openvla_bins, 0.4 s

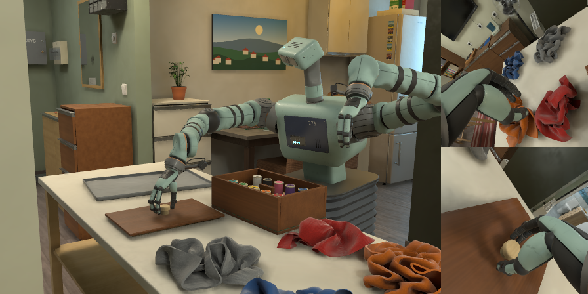R -164 181 1315, 0 98 18, -65 13 -75, 44, tips 12 11 105, 18 68 106, 4 68 105. L 314 -13 1112, -1 98 18, 49 -15 86, 21, tips 12 -23 104, 18 -56 105, 3 -56 105. Base. Camera 442, 0 -98 -17

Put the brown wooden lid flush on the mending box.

128 131 129 128 128 128 126 128 131 128 128 125 128 128 126 128 128 128 128 128 128 128 67 128 128 128 128 128 128 128 128 128 128 128 128
